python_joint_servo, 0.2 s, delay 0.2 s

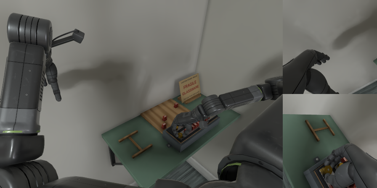R joints 46 58 -77 126 30 -56 49, 368 -156 78, -1 0 -100, 88 48 0, 15, tips 9 32 123, 24 60 124, 6 63 125, -9 40 60, -21 40 54. L joints 75 39 -34 91 51 -104 27, 556 288 413, 0 0 -100, -100 0 0, 96, tips 15 12 123, 21 -106 124, 4 -106 125, -13 -107 122, -28 -104 102. Torso joints 350. Base. Camera 18 349 704, 66 -51 -56, -61 -79 0
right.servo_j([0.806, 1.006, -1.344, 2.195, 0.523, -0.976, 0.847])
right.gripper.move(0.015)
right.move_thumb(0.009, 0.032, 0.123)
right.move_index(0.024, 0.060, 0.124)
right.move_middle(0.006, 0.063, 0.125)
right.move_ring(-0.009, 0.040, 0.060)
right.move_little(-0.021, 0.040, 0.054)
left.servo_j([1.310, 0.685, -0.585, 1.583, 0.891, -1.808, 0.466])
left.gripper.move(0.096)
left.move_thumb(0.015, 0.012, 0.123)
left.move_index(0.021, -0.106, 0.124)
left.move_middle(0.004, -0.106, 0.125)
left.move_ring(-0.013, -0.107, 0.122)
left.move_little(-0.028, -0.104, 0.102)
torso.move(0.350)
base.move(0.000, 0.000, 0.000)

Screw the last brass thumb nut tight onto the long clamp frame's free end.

right.servo_j([0.720, 0.889, -1.282, 2.239, 0.313, -1.336, 1.239])
right.gripper.move(0.000)
right.move_thumb(0.021, 0.059, 0.112)
right.move_index(0.021, 0.049, 0.120)
right.move_middle(0.005, 0.046, 0.117)
right.move_ring(-0.009, 0.041, 0.057)
right.move_little(-0.021, 0.040, 0.052)
left.servo_j([1.311, 0.685, -0.585, 1.583, 0.891, -1.810, 0.466])
